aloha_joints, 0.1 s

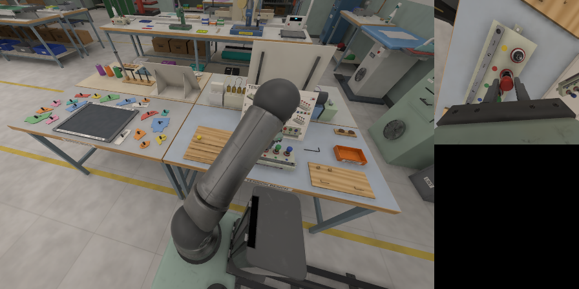R joints 122 42 12 92 -11 47 -138, -189 -517 93, 0 0 -100, 54 -84 0, 33. Torso joints 508. Base. Camera -48 76 735, 16 -62 -77, -97 -25 0
[2.137, 0.732, 0.211, 1.613, -0.190, 0.817, -2.416, 0.30, 0.508, 0.000, 0.000, 0.000]

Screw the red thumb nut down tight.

[2.147, 0.734, 0.225, 1.613, -0.202, 0.819, -2.468, 0.30, 0.508, 0.000, 0.000, 0.000]
